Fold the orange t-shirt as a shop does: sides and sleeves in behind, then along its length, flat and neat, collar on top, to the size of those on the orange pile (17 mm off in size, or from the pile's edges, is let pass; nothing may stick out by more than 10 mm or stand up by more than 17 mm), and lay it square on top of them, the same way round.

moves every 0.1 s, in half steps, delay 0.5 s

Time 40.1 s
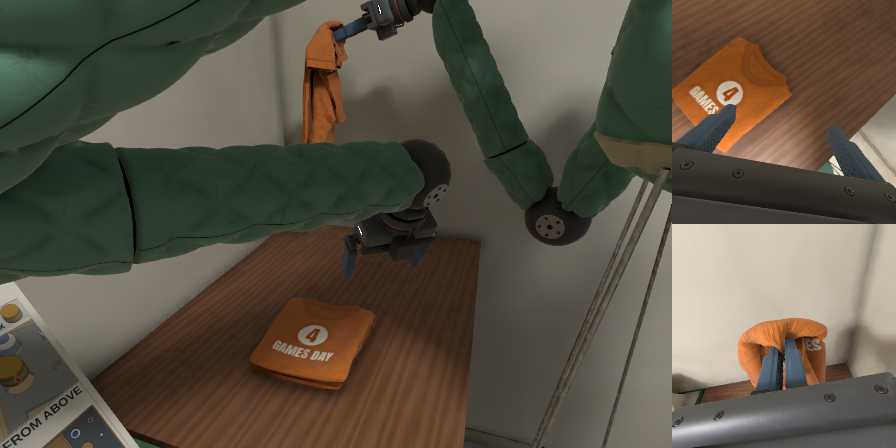C522 R503492485412535532535500594005e611578431 L518585398485587548595500530110e436515289

L505464533509496503500
L506454544513494505500
L507450549515494507500
L509446552515494507500e499508549
L508442555516492509500e497506556
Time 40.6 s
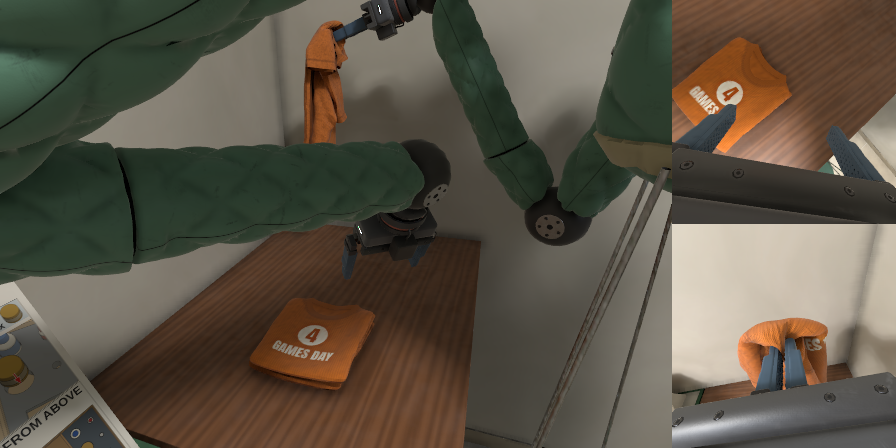C522 R503492485412535532535500594005e611578431 L518585398485587548595500530110e436515289

L507438560517492508500
L507438560517492508500
L508438558518492509500
L507436560518492509500e504506563
L508440558517492508500e505500564
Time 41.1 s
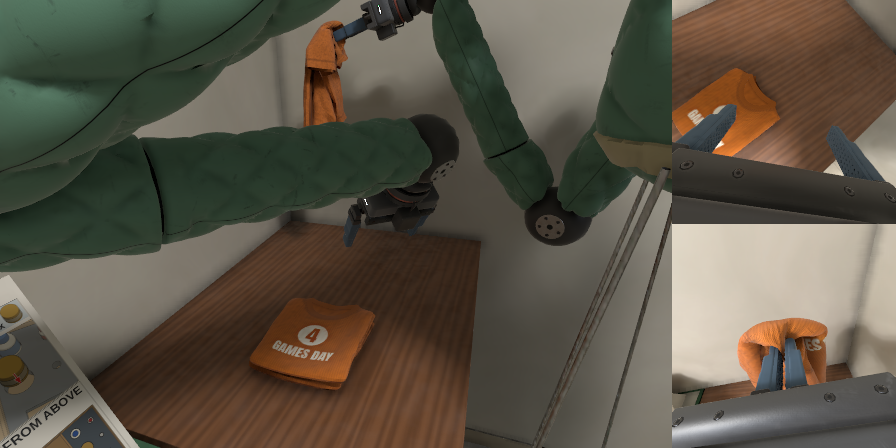C522 R503492485412535532535500594005e611578431 L519575408479581555594501534110e436518298

L507440556517492508500e507502560
L507442553516492509500e508504558
L509446549515494507500e507500553
L508454543513494505500e504496545
L505460535511496505500
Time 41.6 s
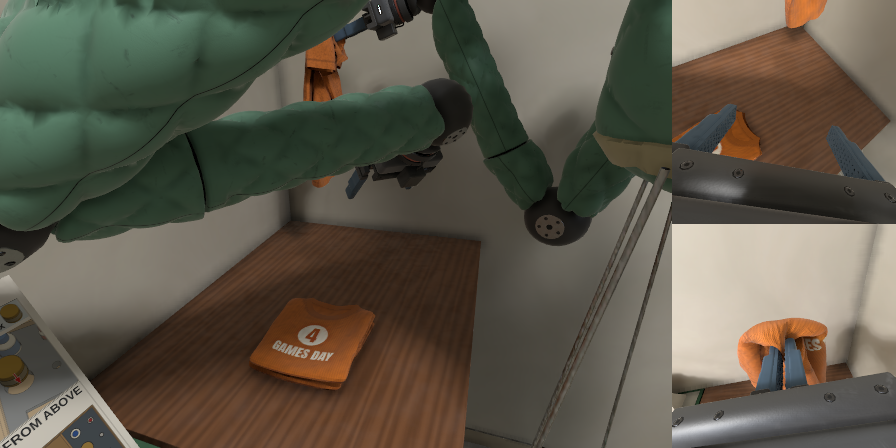C522 R503492485412535532535500594005e611578431 L520557426468568566591501542110e438522315

L505474521507498503500
hold
L503498498501500502500
L503498498
hold
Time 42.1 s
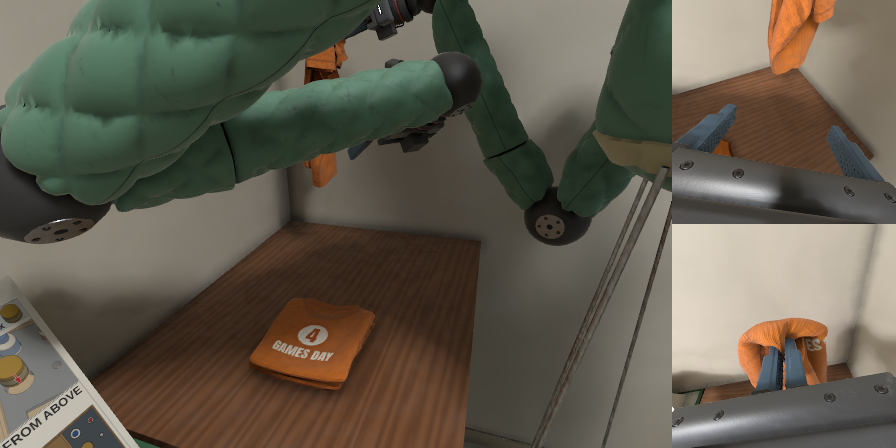C522 R503492485412535532535500594005e611578431 L522544439461557572588500548110e441522331

hold
R504498502494504502500
R503500505488510503500
R503500505483512504500
R503500505481512504500
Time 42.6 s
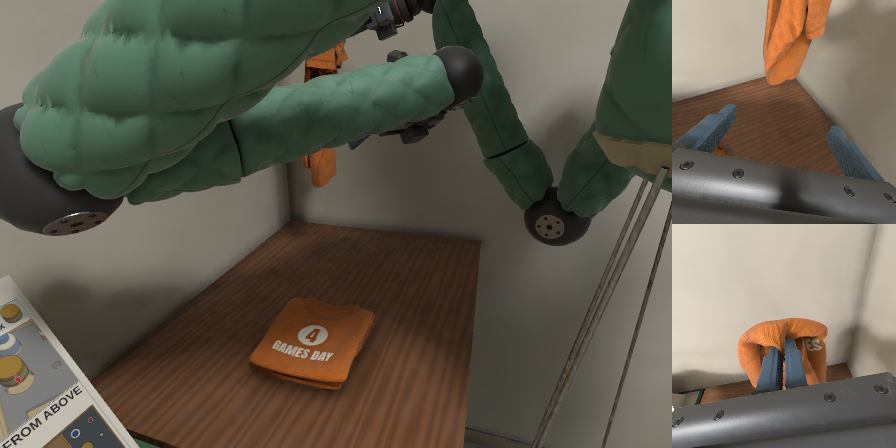C522 R503492485412535532535500594005e611578431 L522540443458553574587500549110e441522334

R503500505479512502500
R505500507478514503500
R506500508476514504500
R506502508476516504500
R505502507475516503500
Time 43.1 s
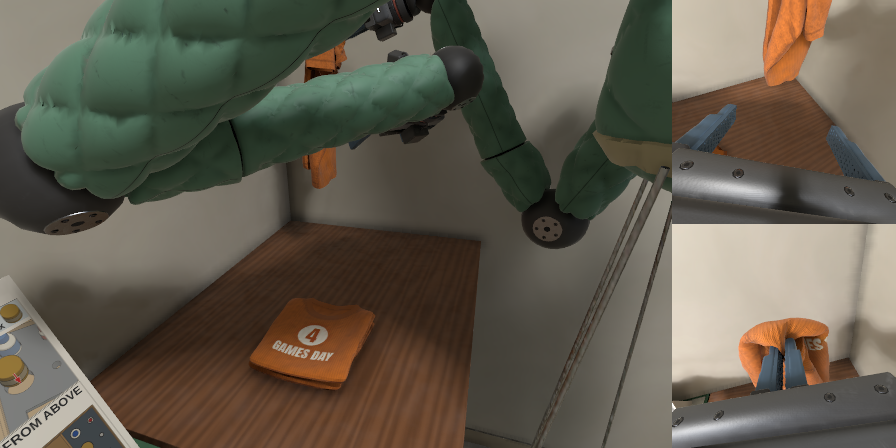C522 R503492486413536534540508591005e607578427 L522540443458553574587500549110e441522334

R503502508473516504500e473490496
R503500508473516504500e489492515
R506500508472516505500e482490505
R506500508472516505500e468488488
R505502507472518505500e474490498
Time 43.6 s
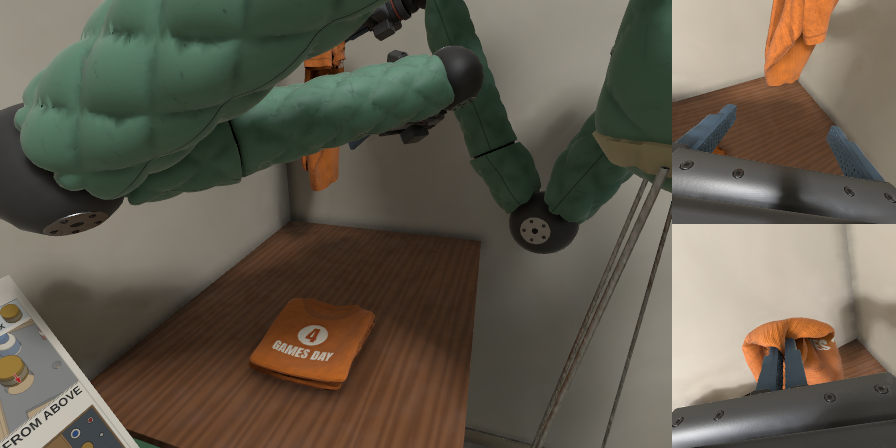C522 R503493488417541537550528582005e598577420 L522540443458553574587500549110e441522334

R505502507472518505500e491492518
R504502509472518505500e500492529
R504502509472516505500e498490526
R506502508472516505500e486488512
R505502507472516505500e485490510
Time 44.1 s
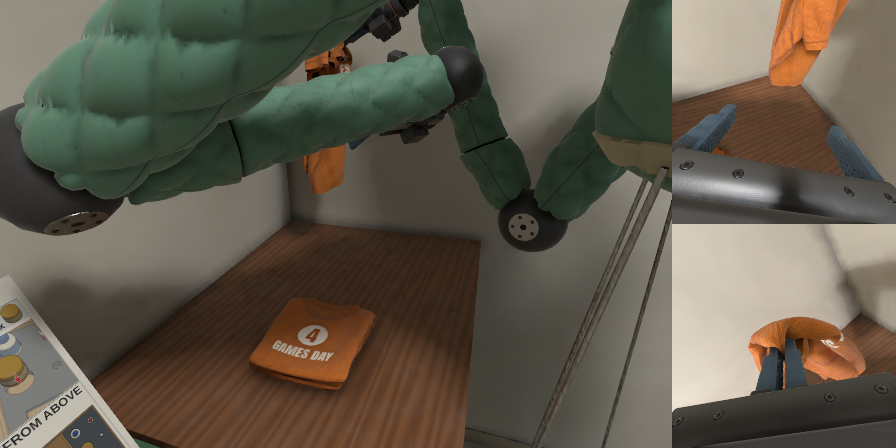C522 R503495490421548538560549564005e592574418 L522540443458553574587500549110e441522334

R503502505472518505500e490490517
R503502505473516504500e485488510
R505500507473516504500e487488513
R503500505473516504500e495490521
R505500507476514504500e490490514
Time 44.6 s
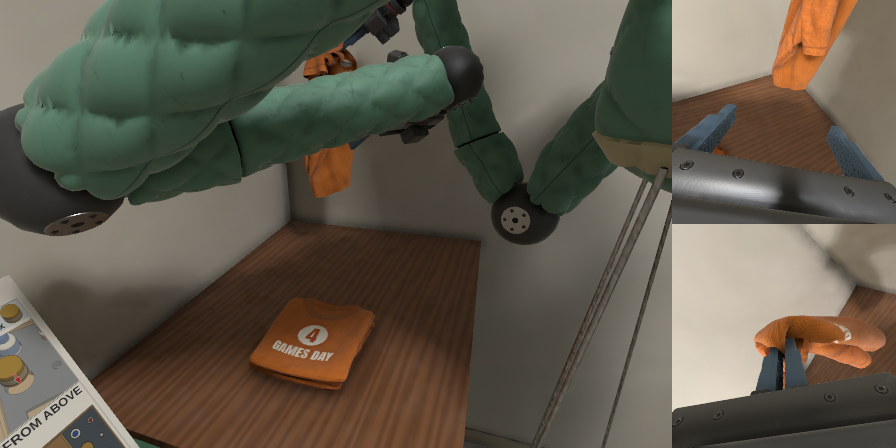C522 R504496492425555536566566537005e590572422 L522540443458553574587500549110e441522334

R505502507476514504500e492492513
R505502504478514503500e499492520
R505500504479512502500e496492515
R503498505481512504500e498492518
R502498503481512504500e507494524
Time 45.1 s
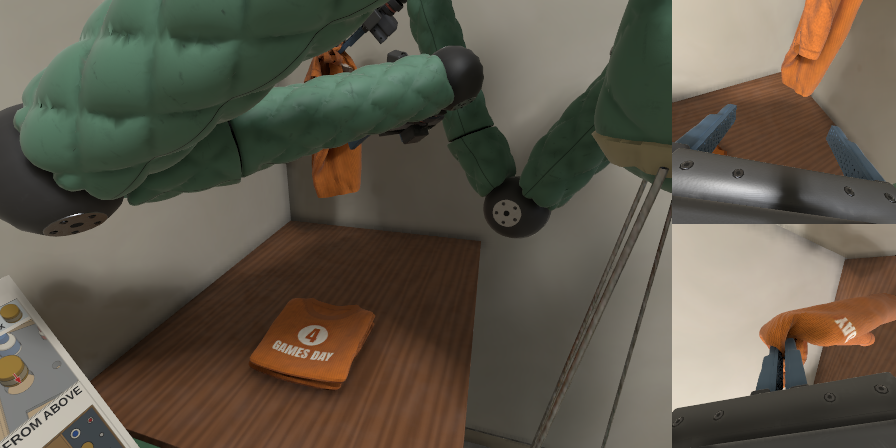C522 R504497494428560533567573512005e588570426 L522540443458553574587500549110e441522334

R505500504485510503500
R506498501491504501500
hold
hold
hold
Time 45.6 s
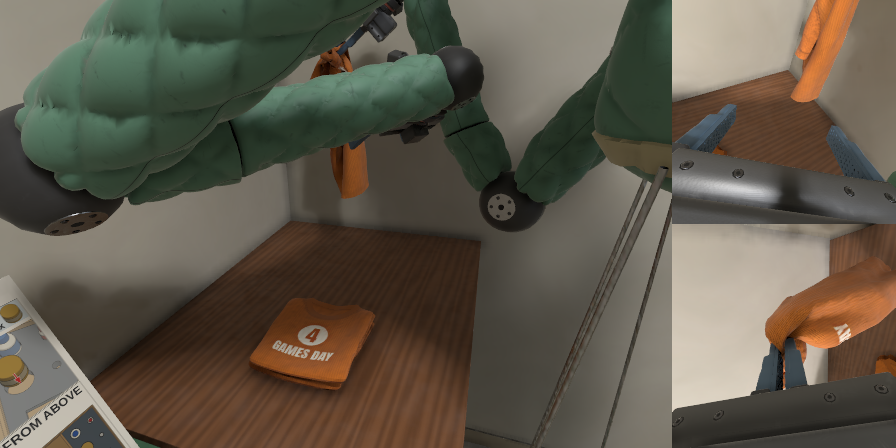C522 R504498495430565529564575485005e587568429 L522540443458553574587500549110e441522334

hold
hold
hold
hold
hold
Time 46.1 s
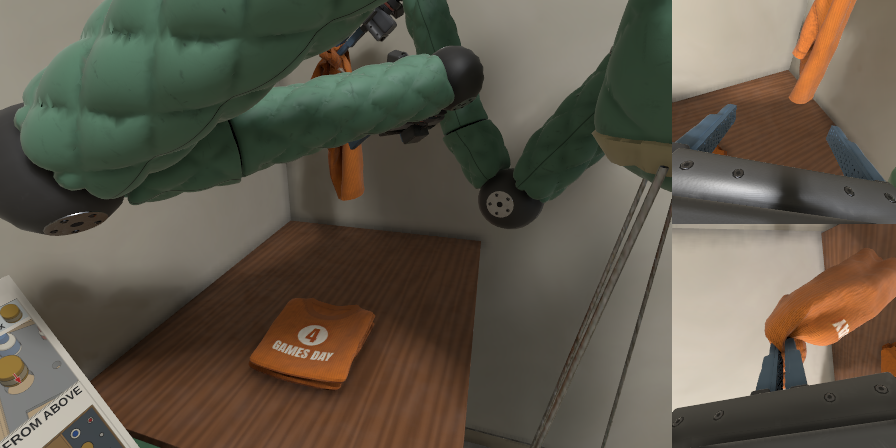C522 R504499496431567527563574477005e587567430 L522540443458553574587500549110e441522334

hold
hold
hold
hold
hold
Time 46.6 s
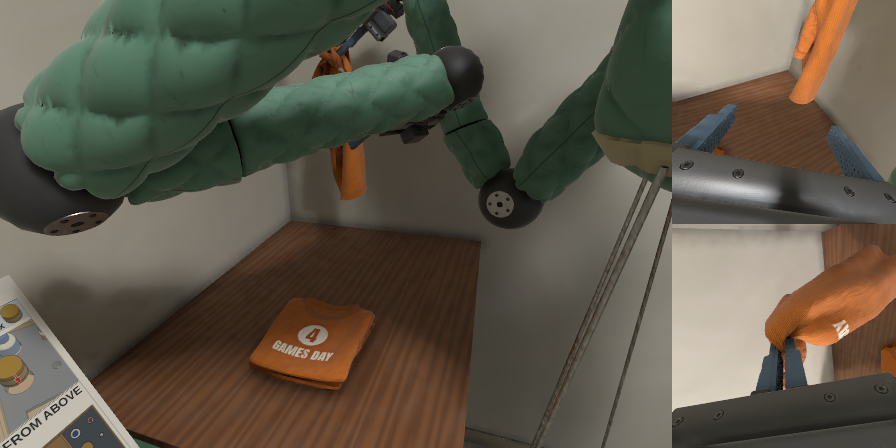C522 R504499496431567527563574477005e587568430 L522540443458553574587500549110e441522334

hold
hold
hold
hold
hold
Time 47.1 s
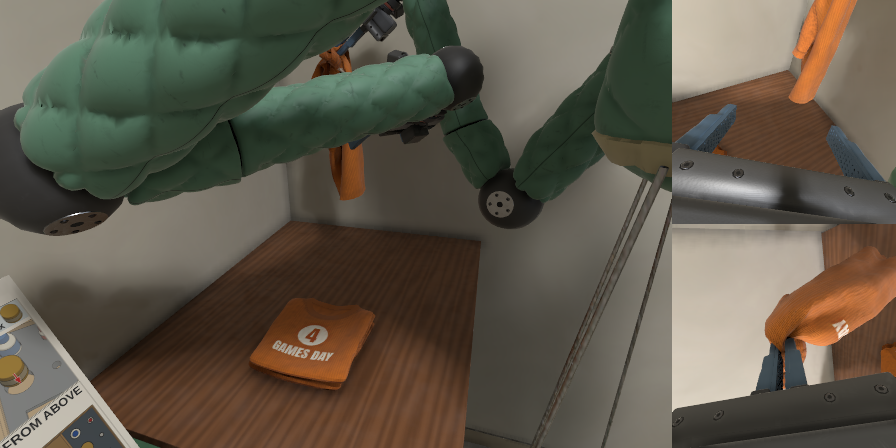C522 R504499496431567527563574477005e587568430 L522540443458553574587500549110e441522334

hold
L493496505503506501500
L482492510503514501496
L476490511503520501500
L474490511504522499495
L474490511506524501500
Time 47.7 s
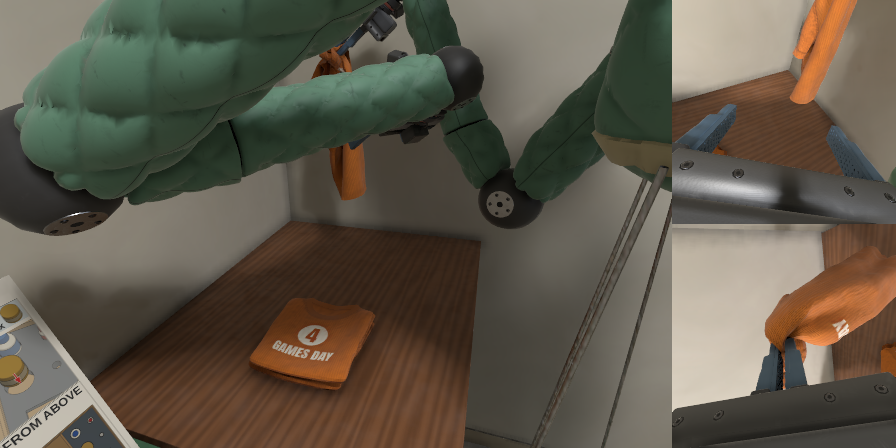C522 R504499496431567527563574477005e587568430 L522540443458553574587500549110e441522334

L473490514506524501497e470448445
L471488515506526501500e470444445
L470488516506528501497e473444443
L467488515504528499500
L466486514506530501497
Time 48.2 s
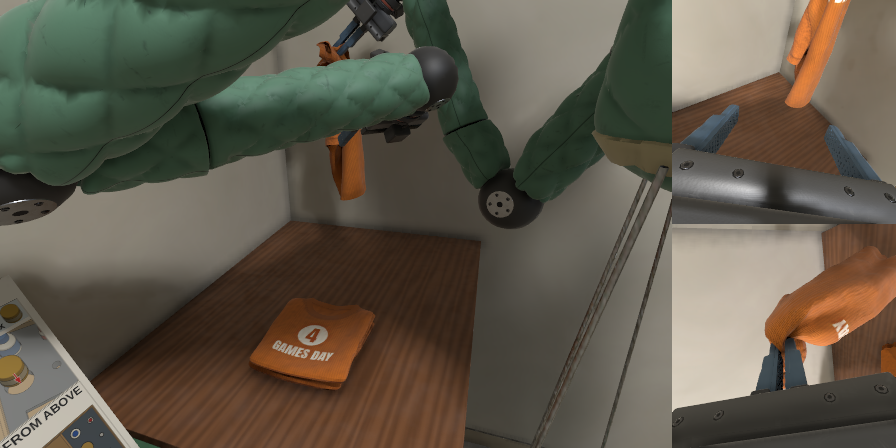C522 R504499496431567527563574477005e587568430 L516539445469551580593499537104e436515324

L466486514507530500500
L466486514507530500497
L461486514506532501500
L461488514506532501497
L464486515507532500500
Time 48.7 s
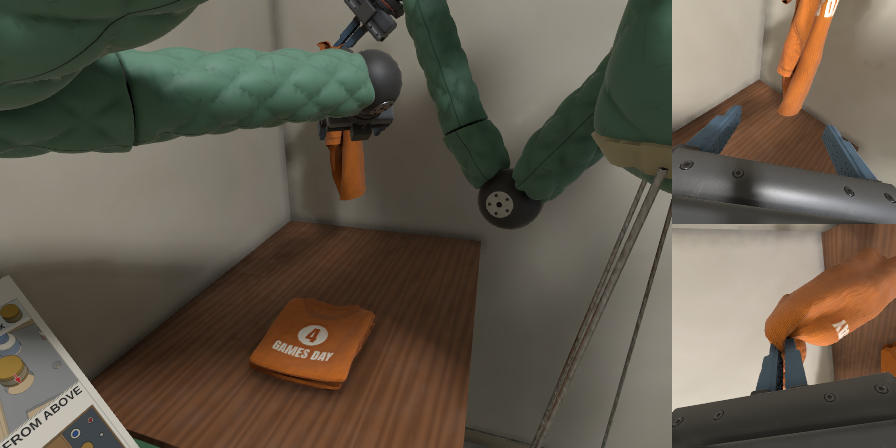C522 R504499496431567527563574477005e587568431 L507537449489547588599498513098e429501309

L467486515507532500497
L471486522506532498500
L477486533506532498496
L484484545505532497500
L491486550505530497497
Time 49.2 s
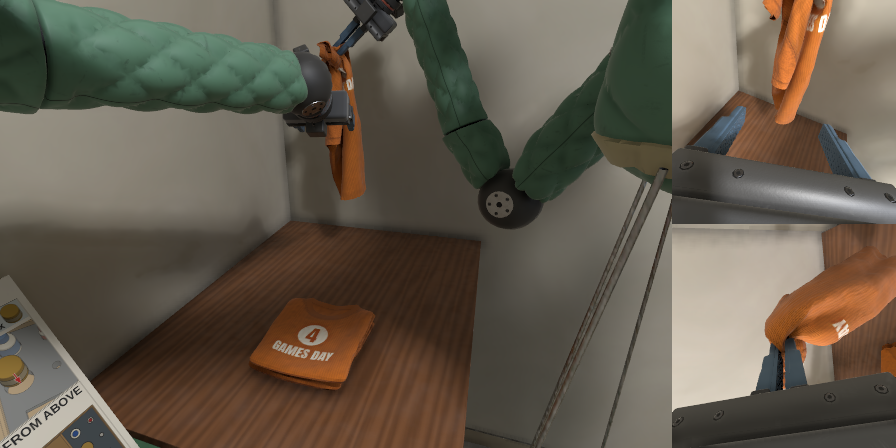C522 R504499496431567527563574477005e587568431 L496534453515541590599499484089e425487298

L492484552505530497500
L492486549503530498497
R503496498 L493484546503530498500e509452591
L493486543505528497497e512476584
L494488541505526497500
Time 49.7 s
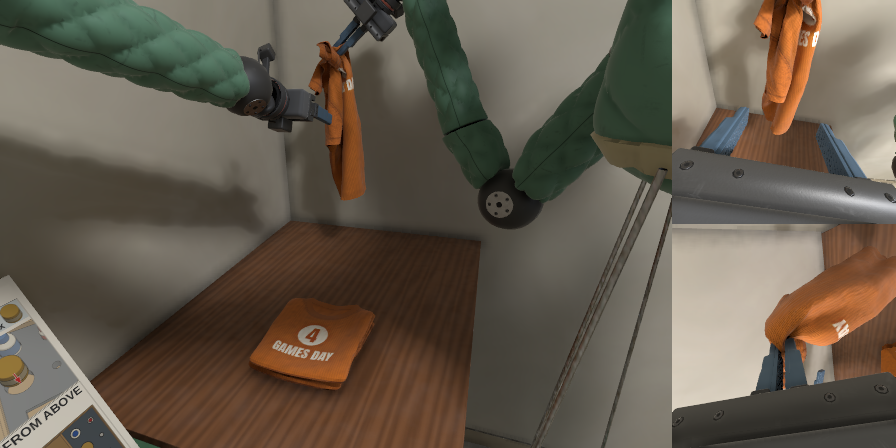C522 R504499496431567527563574477005e587568431 L488531461542535584589499455082e421466306

L493488539503524498497
L494488538503522498500
L496488537503522498500
L495490532503520498500
L496490527503516498500
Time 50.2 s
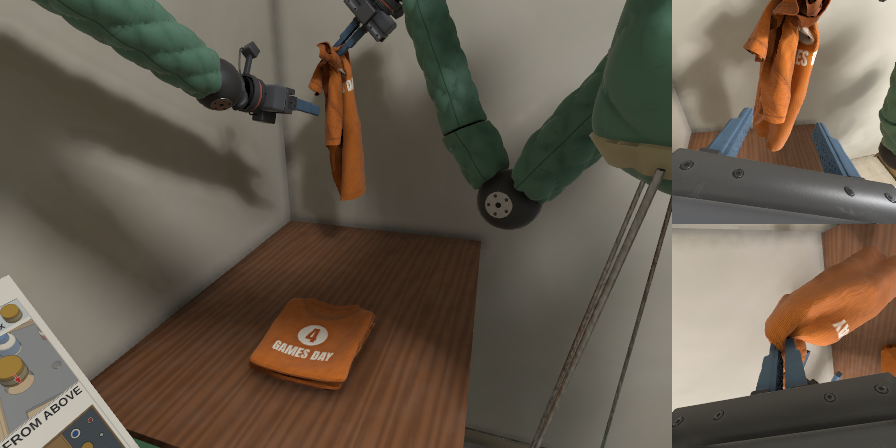C522 R504499496431567527563574477005e586568431 L485528473563530572575499434073e422450328

L499494516502510499500
L502496503500504500497
L503496498500500500497
hold
L504496499
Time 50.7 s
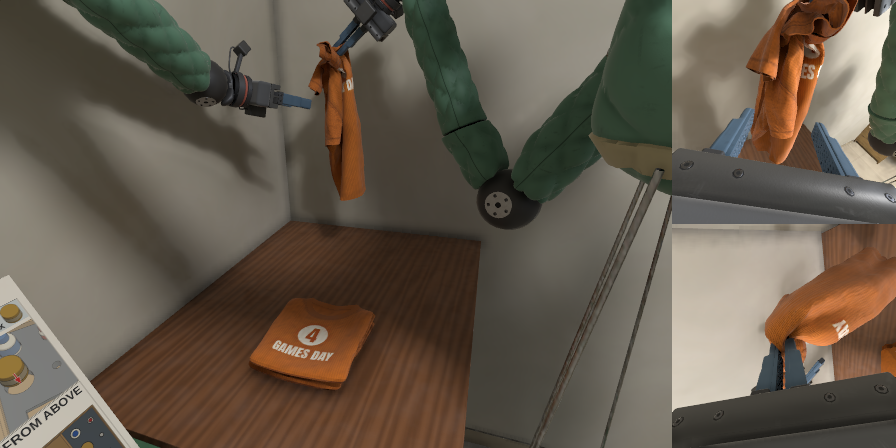C522 R504499496431567527563574477005e587568431 L482525484578526557559500419070e426447344

hold
hold
hold
hold
hold
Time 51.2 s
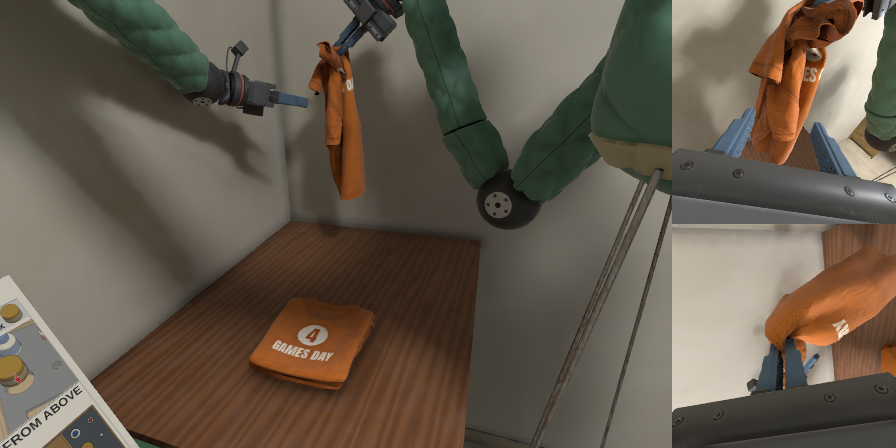C522 R504499496431567527563574477005e586568430 L481525486582524552554500416067e427447347

hold
hold
L503496498
hold
hold
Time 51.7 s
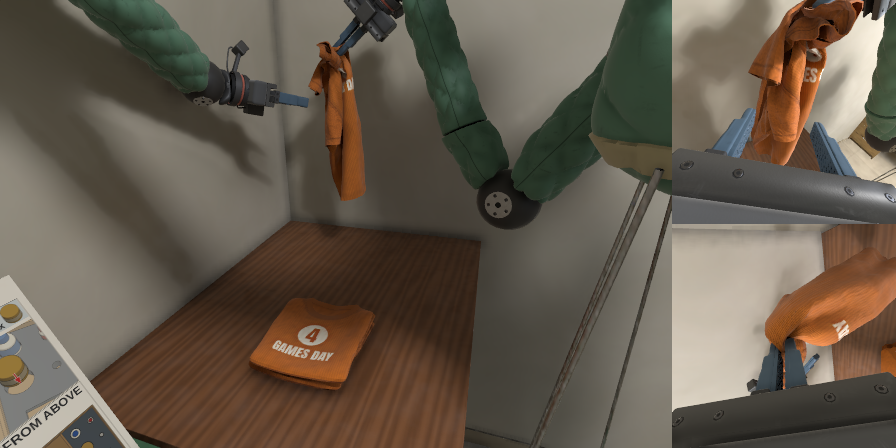C522 R504499496431567527563574477005e587568431 L481524487582524552554500416067e427447348

hold
hold
hold
hold
hold
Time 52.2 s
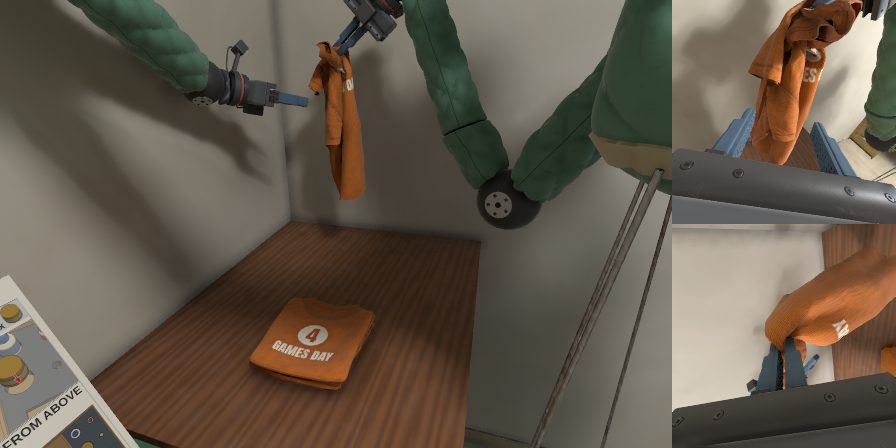C522 R504499496431567527563574477005e586568431 L481524486582524552554500416067e427447347

hold
hold
L504498499
R507500495499494503500 L507500495500502500500
R508504490499488503500 L508502490
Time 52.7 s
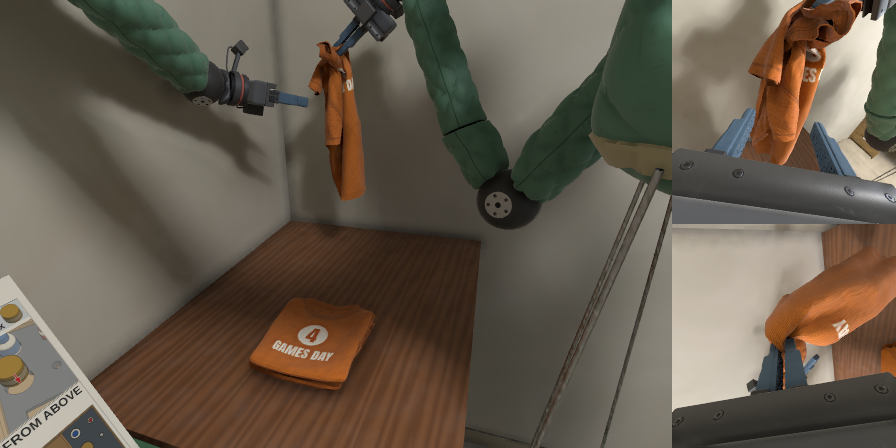C522 R504499496431567527563574477005e586568431 L481524486582524552554500416067e427447347

R511506488500484500500 L508504487500502500500
R511506485500482500500e515500514 L507506485502504499500
R511506485500480500500e532502529 L507508485
R511508485500478500500e548504545 L508508483500504500497
R511508485498476501500e552502551 L509506482500506500500
R513508484498476501500e555500552 L509508482
R515508483500474500500e556498554 L509508482500504500500
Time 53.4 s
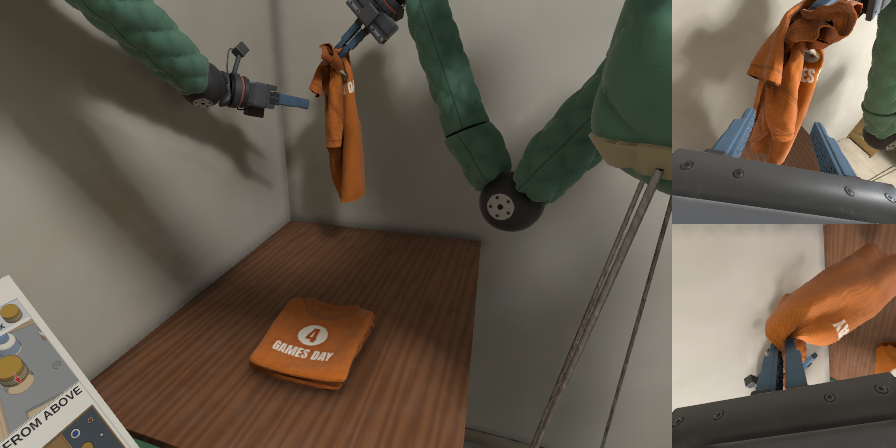C522 R504500494428566521564575482005e588569430 L482525485582524551553500415067e427447347

R514510481500474500500e559496554 L508510480500506500496
R514510481498474501500e558494553 L508508480500506500500
R515510480500472500500e559490554 L510508479502504499500
R515510480501472502500e558488553 L510510479502504499500
R515508480499472503500e557484551 L510510479500506500497
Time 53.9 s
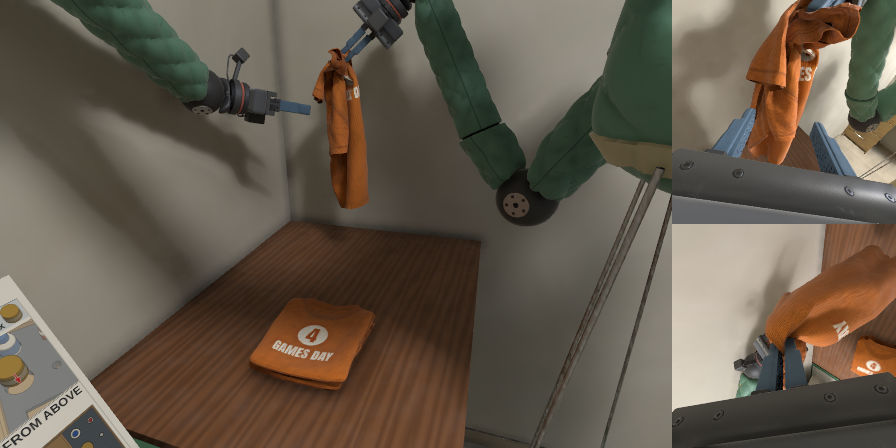C522 R506503491426567508566575494005e601570440 L483528481585523548549500413067e426449345

R517510479498472501500e556480554 L510510479500506500500
R516510481500472500500e552476551 L511508480500506500500
R516512481500472500500e549474551 L508510480500506500500
R516510481500472500500e547472548 L508510480500506500500
R517510479500472500500e529482531 L509510477499504498500
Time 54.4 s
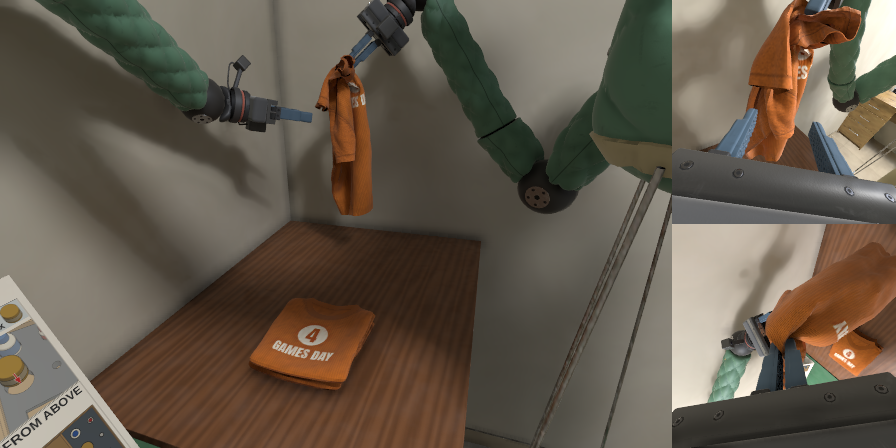C522 R510507485427567488566574512005e618569454 L485531475587522544545500411063e425451343

R516510481500474500500 L508508480502504499497
R515510480500474500500 L507510478502506499500
R514508481500476500500e512486521 L508508480
R515508483500476500500e518482526 L506508481500504500500
R517508486500478500500e519478528 L508508483500504500500
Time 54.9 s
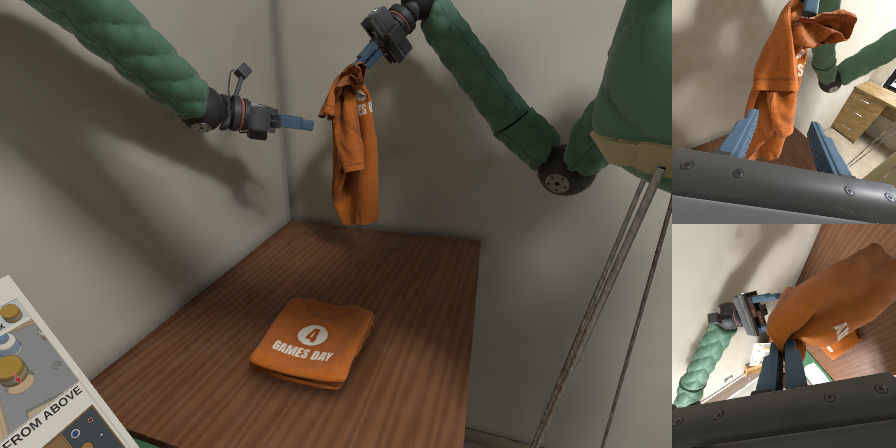C522 R513510480432567469560574528005e634563467 L486535469589522539540500409060e425452342

R515508487498478501500e514480524 L509506484500504500500
R514506488498480501500e514478527 L510506486500504500500
R513506487500482500500e506484520 L508504487500504500497
R512504489501486502500 L507504488500504500500e503522508
R507502493501490502500
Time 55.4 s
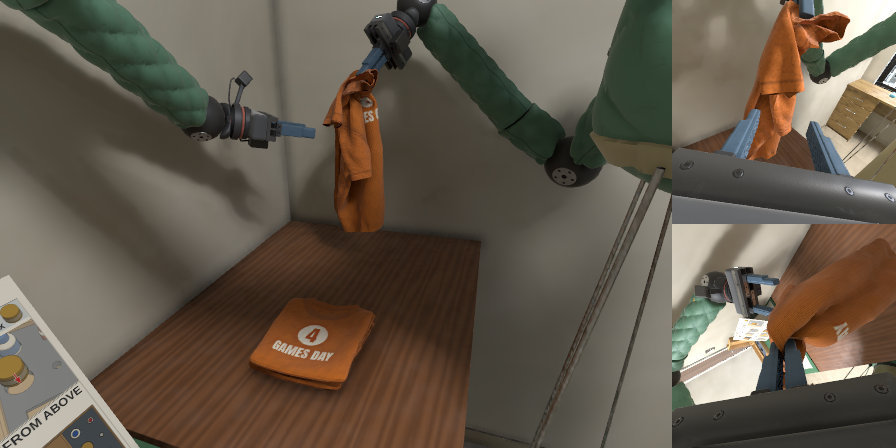C522 R516514475441567454552574541005e639560472 L488538464591521536537500407057e425454340

L501498494
hold
hold
hold
hold
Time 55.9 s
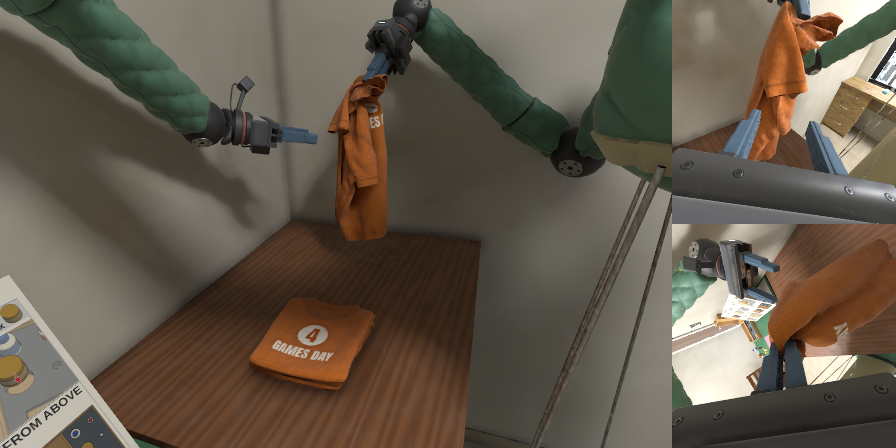C522 R519516472450566444544575550005e644556476 L489540461592521533533500406054e424456339

hold
hold
hold
hold
hold
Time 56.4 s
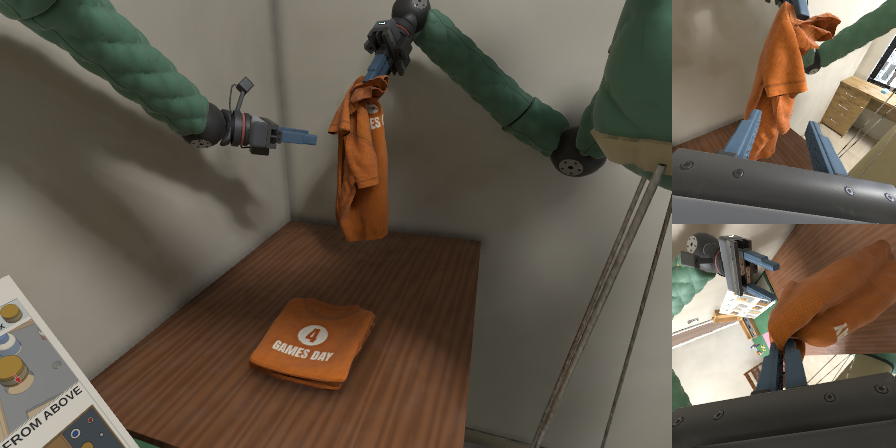C522 R519516471451566444543575551005e644556476 L489540460592521532533500406054e424456338

hold
hold
hold
hold
hold
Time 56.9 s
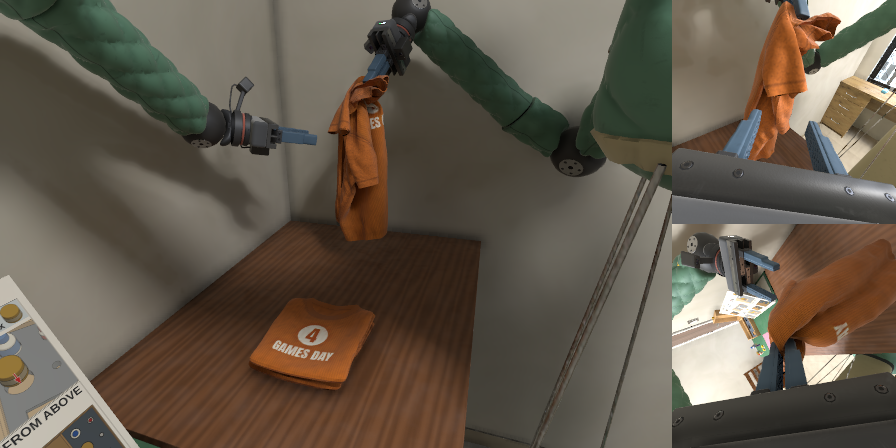C522 R519516471451566444543575551005e644556476 L489540460592521532533500406054e424456338

hold
hold
L511502505
L520506511502502499497
L526508514501504497500
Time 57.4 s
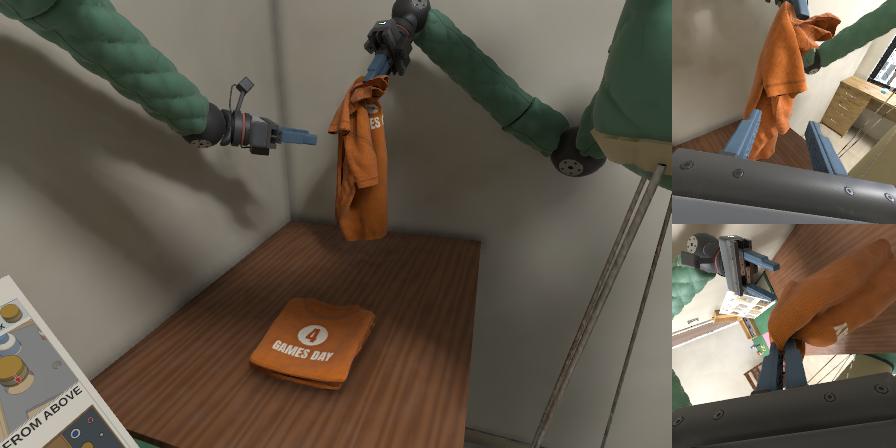C522 R519516471451566444543575551005e644556476 L489540460592521532533500406054e424456338

L526508514501504497497
L529508514
R503496498 L530510516502502499497
L532510515501504497500
L532508515501504497500
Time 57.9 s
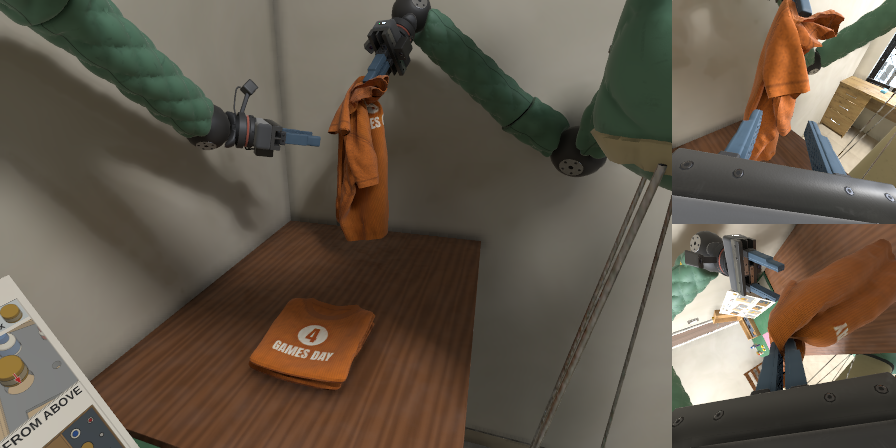C522 R519516471451566444543575551005e644556476 L491542462593520531532500405051e425457340

L536506514
L538506510
L539504507e512512535
L537502508e513512537
L533502509
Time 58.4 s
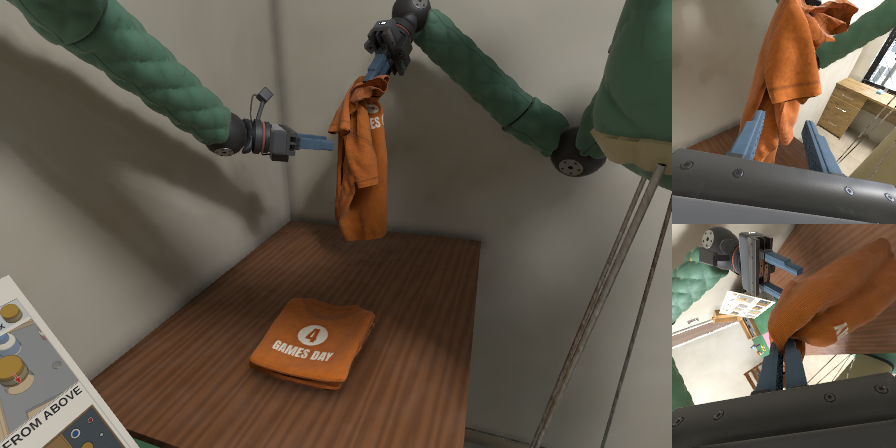C522 R520516471451566444543575551005e644556476 L499545466594517528529500404046e427462347

L531502506500500500497
L528504505
L523500506
L516500501
L506498498
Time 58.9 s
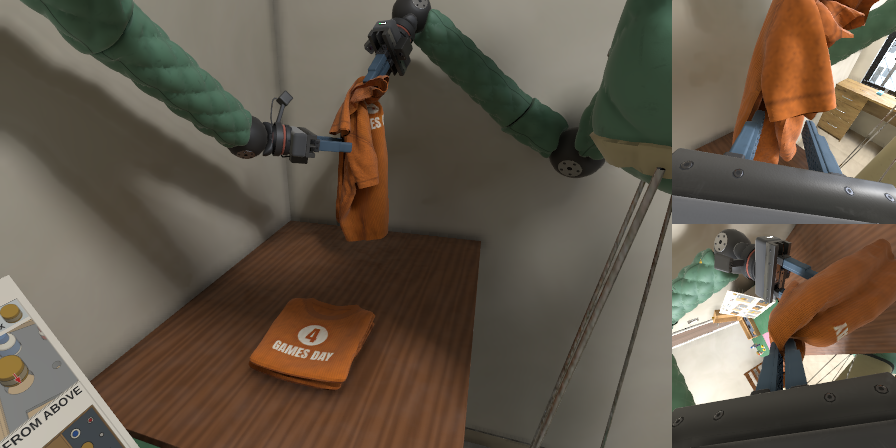C522 R520516471451566443543575551005e643557477 L509547469595517528528500404046e429464353

hold
hold
hold
hold
hold
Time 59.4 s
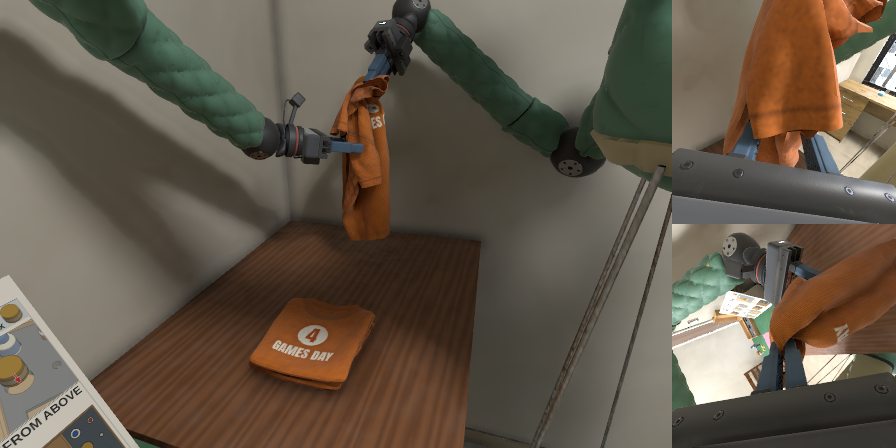C522 R520516471451566444543575551005e643556477 L514548471595517528528500404043e430466356

hold
L501498497
hold
hold
hold
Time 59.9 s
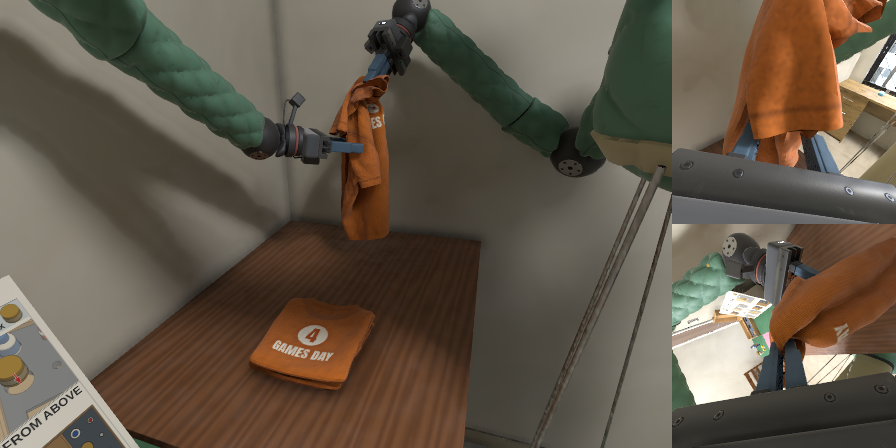C522 R520516471451566444543575551005e644556477 L514548471595517528528500404043e430466356

hold
hold
hold
hold
hold
hold
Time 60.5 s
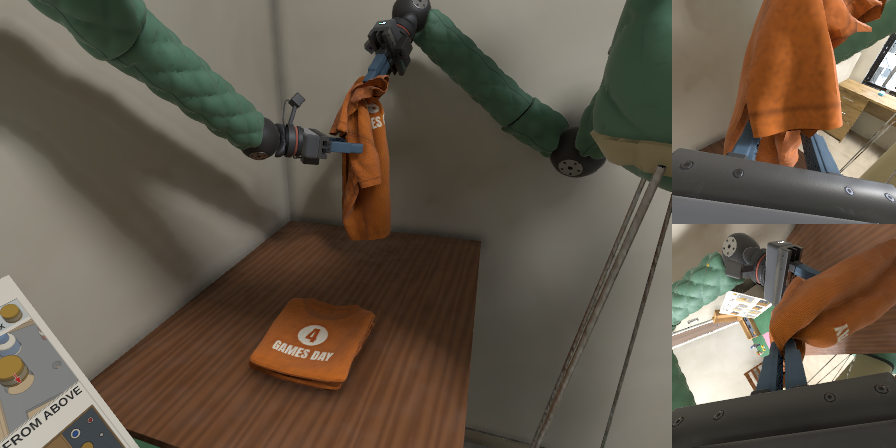C522 R520516471451566444543575551005e644556477 L514548471595517528528500404043e430466356

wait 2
L502498499500500500492
L502498499500500500490
L504498499500500500490
L504498499500500500490
L503498498500500500490
L503498498501500502490
L503498498501500502490
L504496499500500500496
L503496498500500500493
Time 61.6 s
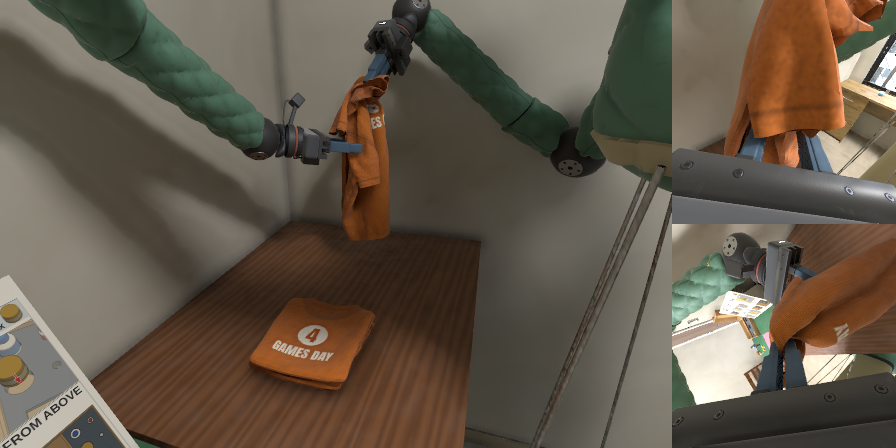C522 R520516471451566444543575551005e644556477 L514548471595517528528500404033e430466356

hold
hold
hold
hold
hold
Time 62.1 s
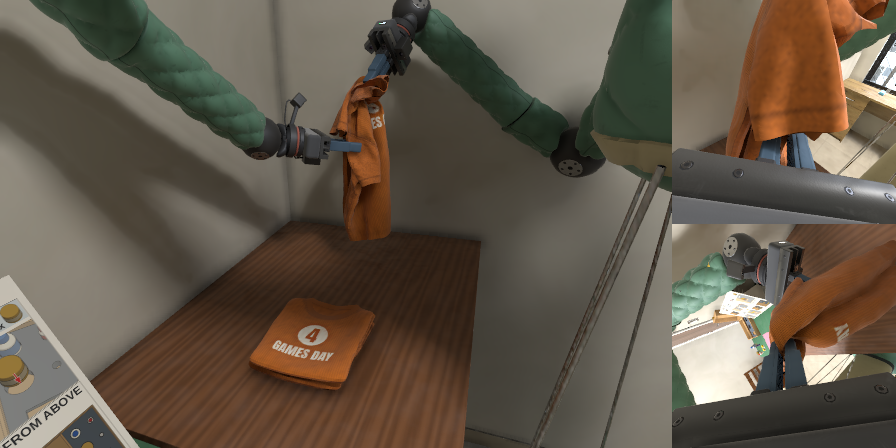C522 R520516471451566444543575551005e644556477 L514548471595517528528500404009e430466356

hold
hold
hold
hold
hold
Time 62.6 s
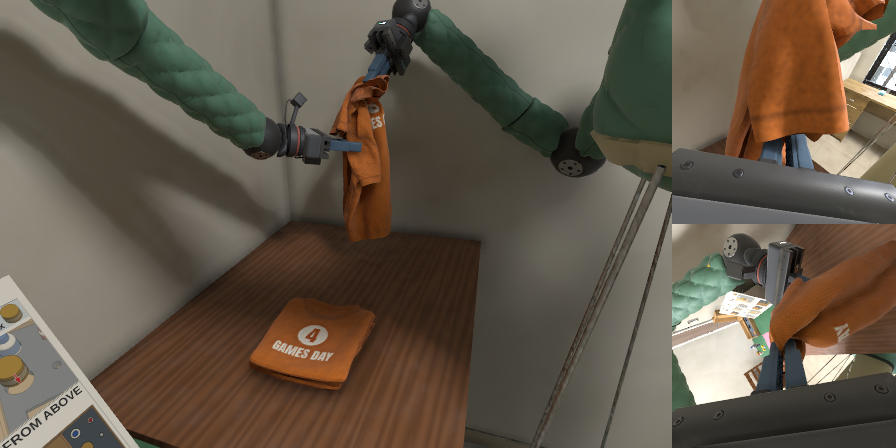C522 R520516471451566444543575551005e644556477 L515548471595517528528500404006e430466356

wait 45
Re481506494
Re464520476
Re454528464
Re450526459
Re447524458
Re455518466
hold
hold
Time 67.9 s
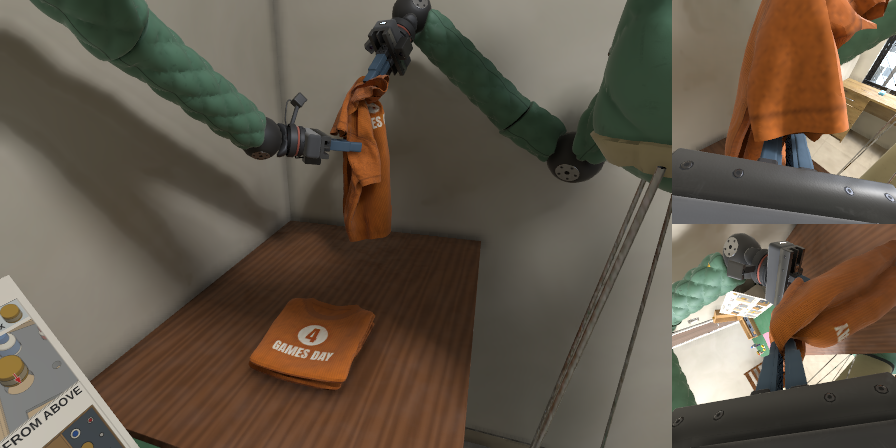C522 R520516472451566443543575550005e641559474 L515548471595517528528500404006e430466356

hold
hold
hold
hold
R500496500500506500500e503496508 L498496494497494507500
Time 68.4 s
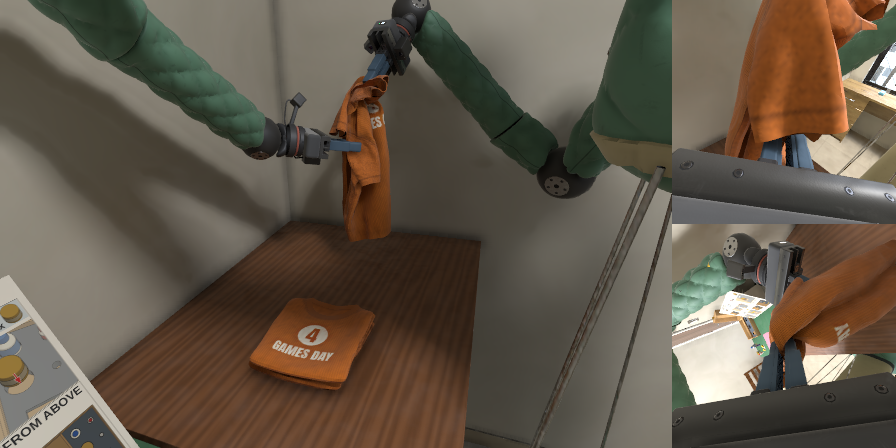C522 R519516471451566444543575551005e631565464 L514548471595517528528500404006e430466356

R498496501501510502500e513494513 L494494487495488511500
R499496503499512503500e520492515 L491492484496486512500
R499496503499514503500e522492514 L493492483496486515500
R498496504499514503500e523492513 L490492482495484518500
R498496504499516506500e522494511 L489490483495482518500
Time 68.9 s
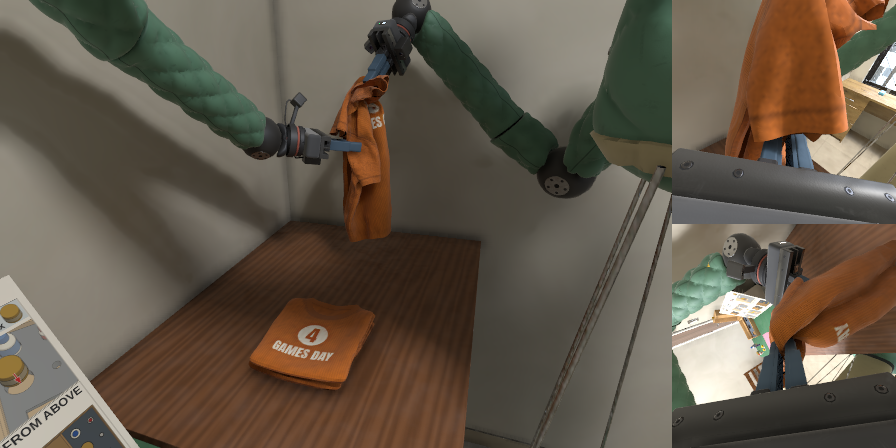C522 R519516471451566444543575550005e631565464 L514548471594518528529500404006e430466356

R496496505499516506500e521496510 L488490482495482518500
R497496507499518503500e518494509 L486492480494482519500
R496496505499518503500 L486490480494480519500
R498498504501518504500 L485490479494480519500
R498498504501520504500 L484488477495480521500
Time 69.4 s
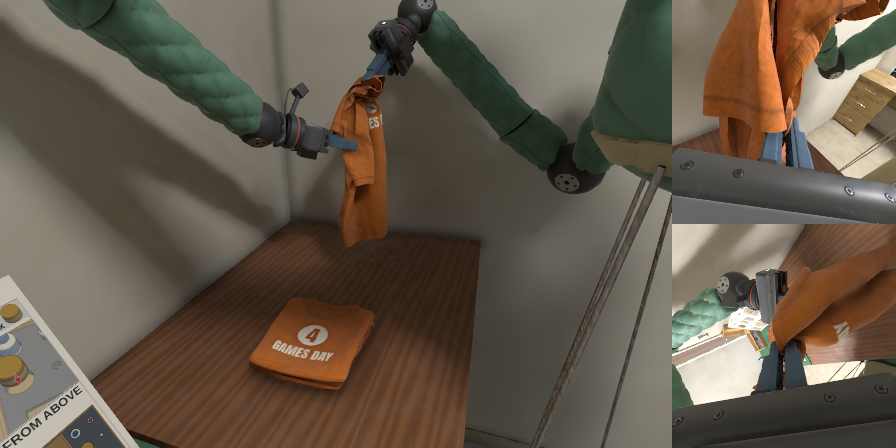C522 R518516472443565450548576544005e638564467 L512547467586532540542501409006e427458349

R497494507498520504500 L484488477493480522500
R498494508498520504500 L485490474493478522500
R498496508501520504500 L485490474493478522500
R498496508501522504500 L483490475493478522500
R497494509499522506500 L483488475491478523500
